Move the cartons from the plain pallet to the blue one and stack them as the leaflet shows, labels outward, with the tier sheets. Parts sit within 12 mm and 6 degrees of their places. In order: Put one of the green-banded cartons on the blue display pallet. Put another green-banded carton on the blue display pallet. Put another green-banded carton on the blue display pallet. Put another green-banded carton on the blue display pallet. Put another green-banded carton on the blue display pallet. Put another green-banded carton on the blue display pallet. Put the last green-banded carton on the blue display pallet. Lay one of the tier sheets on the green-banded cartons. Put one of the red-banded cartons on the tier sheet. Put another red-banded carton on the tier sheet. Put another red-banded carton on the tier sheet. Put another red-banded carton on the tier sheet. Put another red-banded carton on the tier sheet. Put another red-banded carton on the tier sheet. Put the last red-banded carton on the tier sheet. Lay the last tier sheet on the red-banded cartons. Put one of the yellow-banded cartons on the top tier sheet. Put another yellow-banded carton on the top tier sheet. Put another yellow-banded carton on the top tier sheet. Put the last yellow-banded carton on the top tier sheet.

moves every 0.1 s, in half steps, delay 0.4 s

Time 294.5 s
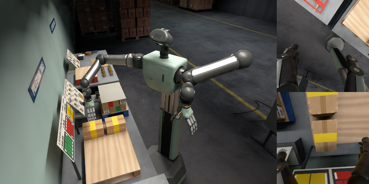C533 R383755558500600500528500404126t500398625i523601629m500601630r477601629e412651618 L557689445500600500428500569126t500576645i523426647m500426647r477426647e628593463

R498508496t500513510i500488508m500489508r500488508
R498506496t500511508i500490507m500490507r500489507
R498506496t500506504i500495503m500494503r500495503
R500506494t500505503i500496503m500495503r500496503
R497508495t500502501i500499500m500498501r500501500
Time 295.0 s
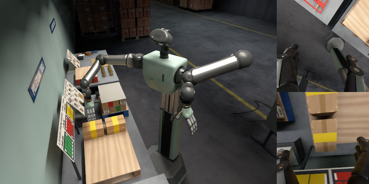C533 R382756557500600500528500404126t500408634i523588638m500588638r477589637e411651616 L557689445500600500428500569126t500576645i523426647m500426647r477426647e628593463

R497508495t500499500m500501500
R498508496t500502502i500499501m500499501r500498501
R500508497t500503502i500498501m500498501r500496502
R501508499t500502501i500501499m500499500r500498500
R501508499t500502501i500499500r500499500
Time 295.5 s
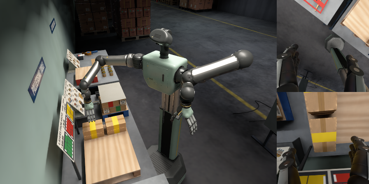C533 R381759556500600500528500404126t500416640i523580643m500580643r477581643e410652613 L557688445500600500428500569126t500576645i523426647m500426647r477426647e628593463

R500510500m500501500
R500510500
R501510499
R501508499
R501508499
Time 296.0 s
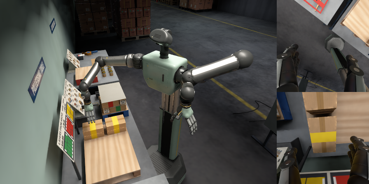C533 R381762555500600500528500404126t500418641i523580643m500579643r477579643e410654611 L557688445500600500428500569126t500576645i523426647m500426647r477426647e628593463

R500508497
R500510497
R500510500
R500510500
R500510500
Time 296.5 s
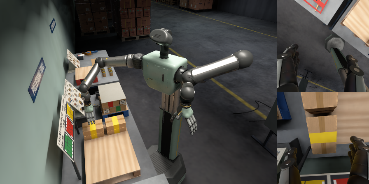C533 R380765554500600500528500404126t500418642i523579643m500580644r477579643e410655610 L557689445500600500428500569126t500576645i523426647m500426647r477426647e628593463

R503508500
R503508500
R501510501
R501510501
R501510501
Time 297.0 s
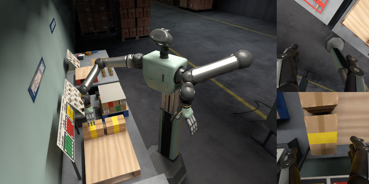C533 R380768554500600500528500404126t500418642i523579643m500580644r477579643e410657608 L557689445500600500428500569126t500576645i523426647m500426647r477426647e628593463

R501510501
R503508503
R503508500
R503510500
R501510501
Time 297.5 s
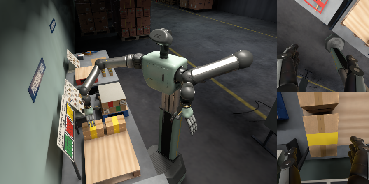C533 R380771554500600500528500404126t500418642i523579643m500580644r477579643e410658607 L557689445500600500428500569126t500576645i523426647m500426647r477426647e628593463

R501510501
R501510501
R501508501
R503508500
R503510500
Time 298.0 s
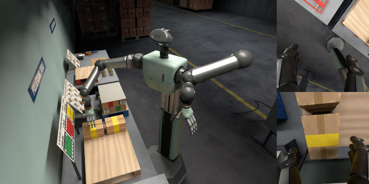C533 R380774554500600500528500404126t500418642i523579643m500580644r477579643e410660606 L557689445500600500428500569126t500576645i523426647m500426647r477426647e628593463

R501510501
R501510501
R501510501
R503508503
R503508503
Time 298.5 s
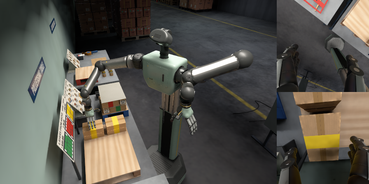C533 R380777553500600500528500404126t500418642i523579643m500580644r477579643e410661605 L557688445500600500428500569126t500576645i523426647m500426647r477426647e628593463

R501510501
R501510501
R503510500
R503510500
R501510501e499500489
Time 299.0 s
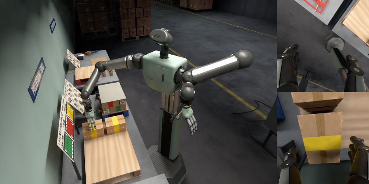C533 R380780554500600500528500404126t500418642i523579643m500580644r477579643e410662604 L557689445500600500428500569126t500576645i523426647m500426647r477426647e628593463

R501510501
R500508500
R501510501
R501510501
R503510503
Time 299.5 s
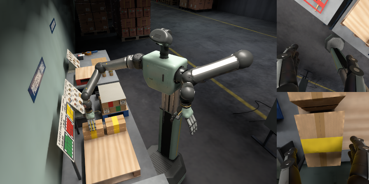C533 R380783554500600500528500404126t500418642i523579643m500580644r477579643e410664603 L557689445500600500428500569126t500576645i523426647m500426647r477426647e628593463

R503508503
R501510501
R501510501
R501510501
R503508500
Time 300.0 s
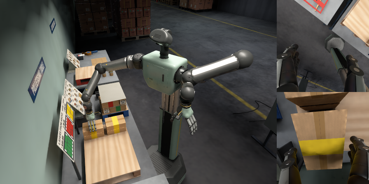C533 R380786554500600500528500404126t500418642i523579643m500580644r477579643e410666601 L557689445500600500428500569126t500576645i523426647m500426647r477426647e628593463

R503508500
R501508501
hold
hold
hold
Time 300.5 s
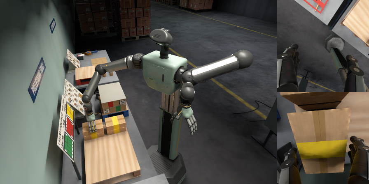C533 R380789553500600500528500404126t500418642i523579643m500580644r477579643e411667599 L557689445500600500428500569126t500576645i523426647m500426647r477426647e628593463

Rt500504502i500499501m500494503r500499501
Rt500508503i500496503m500491503r500496503
Rt500511503i500492503m500488502r500492503
Rt500510502i500490503m500489501r500489503
Rt500501500i500489501m500495500r500489501
Rt500491497i500493501m500501501r500494501
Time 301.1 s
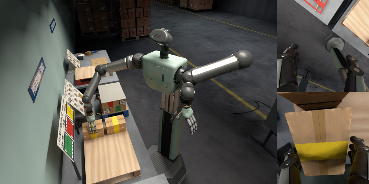C533 R380791554500600500528500404126t500419642i523579643m500579644r477579643e411668599 L557689445500600500428500569126t500576645i523426647m500426647r477426647e628593463

Rt500492498i500500501m500497501r500500501
Rt500502501i500500501m500494501r500499501
Rt500513506i500492502m500488502r500492502
Rt500520507i500487501m500486501r500487501
hold
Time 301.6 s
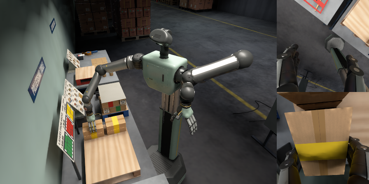C533 R380791553500600500528500404126t500422643i523568646m500570646r477568646e411668599 L557689445500600500428500569126t500576645i523426647m500426647r477426647e628593463

Rt500517506m500486501r500490501
hold
R503498503
Rt500516506i500492502m500488502
hold
hold
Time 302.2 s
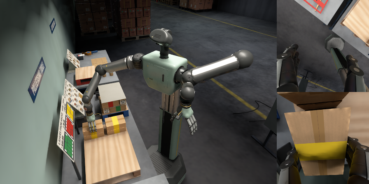C533 R380790554500600501528501404123t500423644i523564647m500564646r477564647e411668599 L557689445500600500428500569126t500576645i523426647m500426647r477426647e628593463

R502470504
R502436507497498500500
R501406523499494501500
R503392545500488500500
R504398573500478500500
R506420596500470500500t500515505
R507438613501466499500
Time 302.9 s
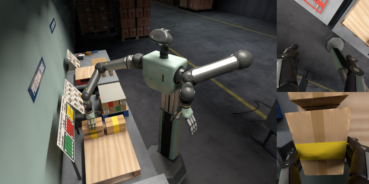C533 R380782555500600500529500404124t500423644i523565647m500564646r477564647e410664603 L557689444500600500428500569126t500576645i523426647m500426647r477426647e628593463

R506450617501464499500
R506458623500462500500
R507466624500460500500
R506480629500460500500
R508490630500460500500
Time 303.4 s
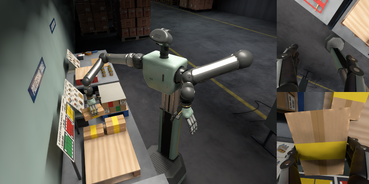C533 R381759582500600500555500417124t500423644i523565647m500564646r477564647e418651634 L557688445500600500428500569126t500576645i523426647m500426647r477426647e628593463

R506496631501458499500e557502559
R506496629500458500500e553504552
R506498626500460500500e554504545
R508498627501460501500t500513505i500491502m500487502r500491502
R509498631501458501500
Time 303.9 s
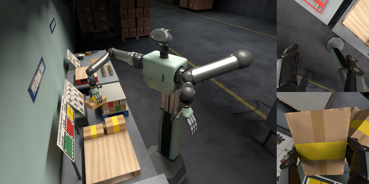C533 R383754616500600499582499443123t500423644i523565647m500564646r477564647e435650656 L557688445500600500428500569126t500576645i523426647m500426647r477426647e628593463

R508496627500460500500
R506496629500460500500
R506498629501460501500
R508498630501458501500e507490504
R508496627500460500500e494498498
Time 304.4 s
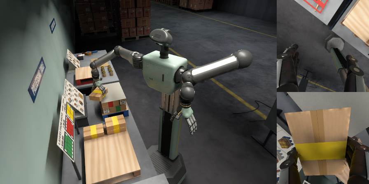C533 R384754651501600499597499478124t500422644i523564647m500564646r477564647e447649666 L557688445500600500428500569126t500576645i523426647m500426647r477426647e628593463

R507498619501462501500
R508504609501466501500
R506518578501474501500
R504526549501484501500
R503518521500492500500
